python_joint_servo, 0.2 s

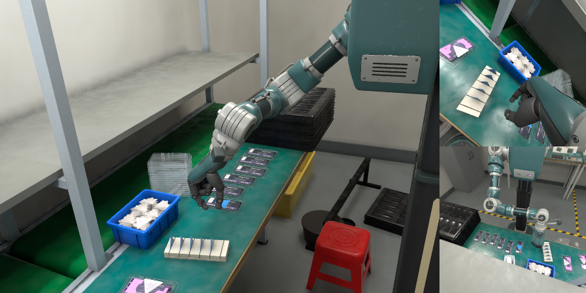R joints 46 -3 -84 92 20 -92 78, 387 215 84, -18 -3 -98, 97 16 -19, 8, tips 15 30 124, 15 63 126, 6 44 74, -10 40 66, -21 39 60. Torso joints 753. Base. Camera 9 900 598, 41 -81 -42, -90 -42 -6
arm.servo_j([0.797, -0.050, -1.472, 1.603, 0.341, -1.614, 1.355])
arm.gripper.move(0.008)
arm.move_thumb(0.015, 0.030, 0.124)
arm.move_index(0.015, 0.063, 0.126)
arm.move_middle(0.006, 0.044, 0.074)
arm.move_ring(-0.010, 0.040, 0.066)
arm.move_little(-0.021, 0.039, 0.060)
torso.move(0.753)
base.move(0.000, 0.000, 0.000)

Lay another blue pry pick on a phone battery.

arm.servo_j([0.784, -0.144, -1.575, 1.560, 0.209, -1.571, 1.401])
arm.move_index(0.015, 0.064, 0.126)
arm.move_middle(0.006, 0.044, 0.075)
arm.move_little(-0.021, 0.039, 0.059)
